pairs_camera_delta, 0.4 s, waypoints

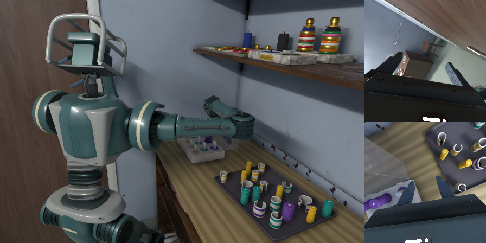R 224 86 1184, 41 82 40, 16 37 -92, 55. L -567 -220 1142, -88 48 -5, 34 68 65, 110. Base. Camera 667, 1 -93 -36

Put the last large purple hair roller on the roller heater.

R: position x=+66 y=+51 z=-129 rotation rx=-0.1 ry=+10.0 rz=+3.9 | L: position x=+0 y=+0 z=+0
